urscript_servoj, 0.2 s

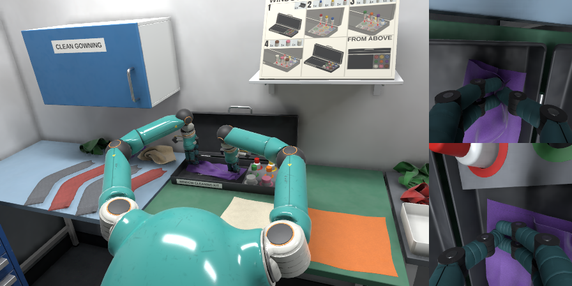R joints 135 31 -82 67 77 -80 -111, 682 52 22, 47 1 -88, -88 1 -47, 0, tips 0 -4 144, 12 3 146, -12 2 146. L joints 127 67 -74 76 -88 90 38, 670 241 45, 22 -1 -98, 98 -1 22, 0, tips 0 5 142, 12 -7 144, -12 -7 145. Torso joints 266. Base. Camera -465 -302 698, 85 33 -42, 33 -94 -8
servoj([2.3564, 0.5342, -1.4302, 1.1753, 1.3398, -1.3912, -1.9440]) # right
rq_move(255) # right
set_thumb([0.000, -0.004, 0.144]) # right
set_index([0.012, 0.003, 0.146]) # right
set_middle([-0.012, 0.002, 0.146]) # right
servoj([2.2227, 1.1621, -1.2994, 1.3323, -1.5378, 1.5646, 0.6712]) # left
rq_move(255) # left
set_thumb([0.000, 0.005, 0.142]) # left
set_index([0.012, -0.007, 0.144]) # left
set_middle([-0.012, -0.007, 0.145]) # left
set_torso([0.266])
set_base([0.000, 0.000, 0.0000])

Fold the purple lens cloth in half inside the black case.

set_thumb([0.000, 0.003, 0.141]) # right
set_index([0.012, -0.002, 0.143]) # right
set_middle([-0.012, -0.004, 0.144]) # right
servoj([2.2109, 1.1708, -1.2978, 1.3435, -1.5629, 1.5263, 0.6724]) # left
set_thumb([0.000, -0.008, 0.135]) # left
set_index([0.012, 0.004, 0.139]) # left
set_middle([-0.012, 0.005, 0.139]) # left
